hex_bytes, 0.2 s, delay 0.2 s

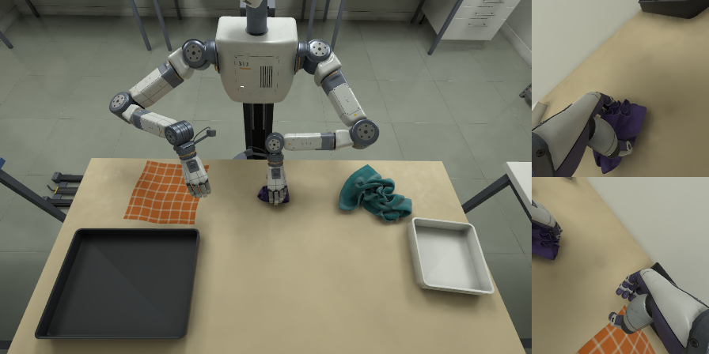R -213 871 512, 2 100 -3, 42 -4 -90, 36, tips 15 22 124, 21 72 125, 4 73 125, -12 73 122, -27 75 109. L 42 977 547, 0 100 -2, -9 2 100, 56, tips 15 -14 125, 21 -84 126, 4 -86 125, -13 -83 122, -26 -83 111. Base. Camera 992, 1 84 54, 100 -2 0

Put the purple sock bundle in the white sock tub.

800800800800800800A22800800800800800800800800800800800800800800800800800800800800800B2880181180B8008197FA80082C80580084680080583D800800800800
